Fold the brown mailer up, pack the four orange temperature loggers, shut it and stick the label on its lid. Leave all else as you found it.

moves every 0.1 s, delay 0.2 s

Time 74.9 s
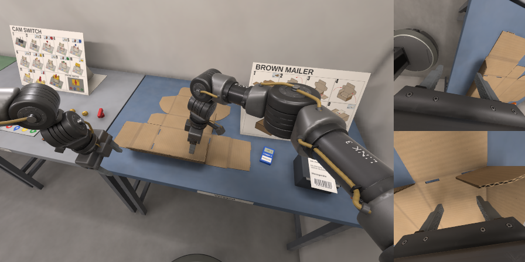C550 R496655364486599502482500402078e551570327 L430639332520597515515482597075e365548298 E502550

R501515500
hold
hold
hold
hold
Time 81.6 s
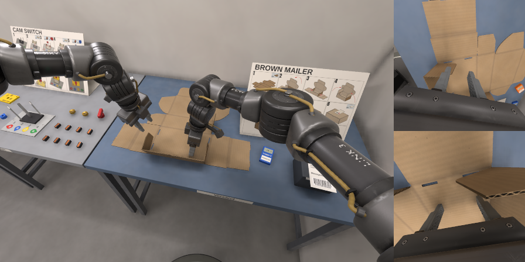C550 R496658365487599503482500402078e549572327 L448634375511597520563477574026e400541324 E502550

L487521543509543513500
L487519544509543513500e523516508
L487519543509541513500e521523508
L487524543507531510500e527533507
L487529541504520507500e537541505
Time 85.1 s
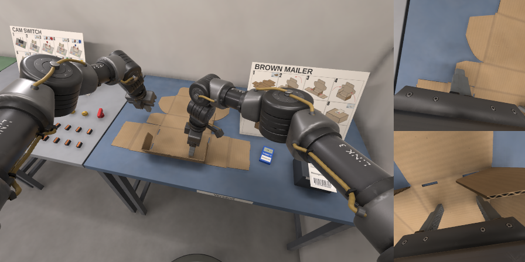C550 R495658365486599503482500402078e548572327 L442647407507595530598499482000e423558331 E502550

L495532503500500499500
L501518503500500498500
L506508501499500497500
L509503500499500495500
L507499501498500490500
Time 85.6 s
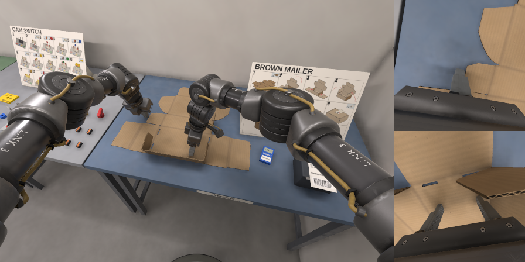C550 R496658365487599503482500402078e549572327 L438658408510595530598496482000e427568330 E502550

L505495501497500486500
L507491500496501483500
L509488500496501483500
L514485499496501486500
L519482498497500490500
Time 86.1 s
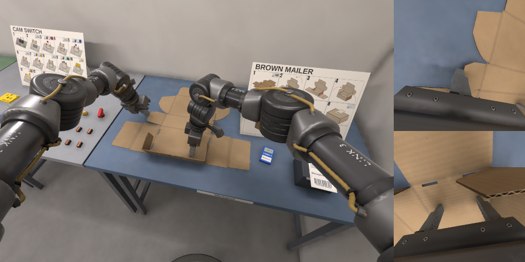C550 R496658365487599503482500402078e549572327 L440653408531591526595473482000e421568329 E502550

L530482496498500494500
L539486494
L542494493500500502500
L543503492501500505500
L543514493501501507500
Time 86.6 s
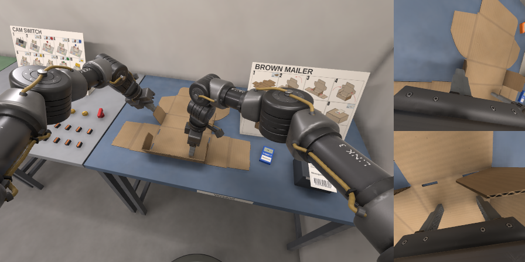C550 R495658365487599503482500402078e548572327 L454645405538589525592466483000e418562329 E502550

L537522495501500507500
L528525497501500507500
L519523498501500507500
L510515500
L504507501500500502500
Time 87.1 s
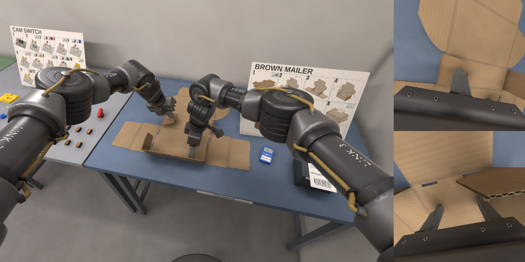C550 R495658365487599503482500402078e548572327 L471654402527593527596478482000e431565330 E502550

L499503503
hold
hold
hold
hold
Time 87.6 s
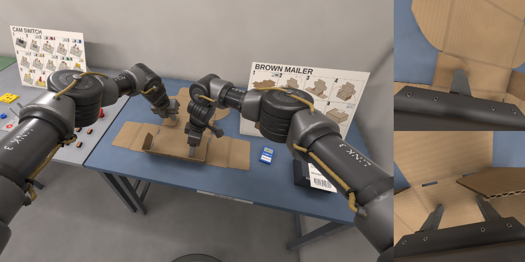C550 R496658365487599503482500402078e549572327 L472655402525593527596479482000e433566330 E502550

hold
hold
L499503502
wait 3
L491487504
L483472506
L479457508500500502500
L482456505499497503540
